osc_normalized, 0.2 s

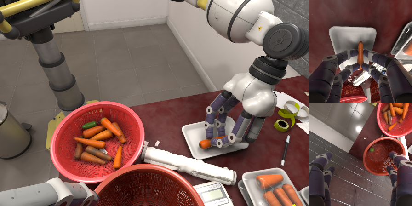R 814 -500 1048, 0 0 -100, 13 99 0, 202, tips 30 -117 235, 29 116 235, -29 116 235, -29 -116 235. L 929 18 797, -9 -37 -93, 78 -60 16, 12, tips 29 19 234, 29 -18 234, -29 -13 235, -29 16 235. Camera 913 -389 1353, -34 55 -76, 83 56 3

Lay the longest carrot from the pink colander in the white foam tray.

[0.000, 0.000, 0.000, 0.000, 0.000, 0.000, -1.00, 0.000, 0.000, 0.000, 0.000, 0.000, 0.000, 0.000, 0.000, 0.000, 0.000, 0.000, 0.000, -0.001, -0.001, -0.007, 0.000, 0.000, 0.000, 1.00, 0.000, 0.000, 0.000, 0.000, 0.000, 0.000, 0.000, 0.000, 0.000, 0.000, 0.000, 0.000]
